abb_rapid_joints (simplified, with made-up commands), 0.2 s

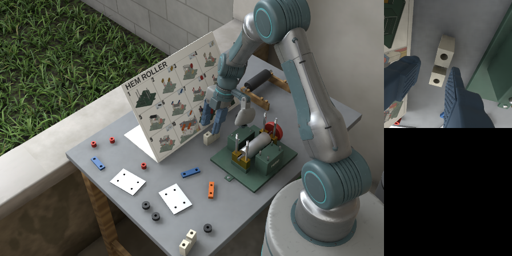R joints 13 40 109 26 40 -129, 534 -45 63, -3 30 -95, -100 -8 0, 36. Torso joints 191. Base. Camera -291 669 1189, 56 -42 -72, -62 -78 -3
MoveAbsJ [13.1,40.1,108.6,26.3,39.6,-129.0], v10, fine, tool0;
g_MoveTo 36.1;
Set_torso [191.1];
Set_base [0.0,0.0,0.0];

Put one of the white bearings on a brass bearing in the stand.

MoveAbsJ [13.0,41.7,108.4,27.1,38.3,-130.0], v80, fine, tool0;
Set_base [0.0,0.1,0.0];
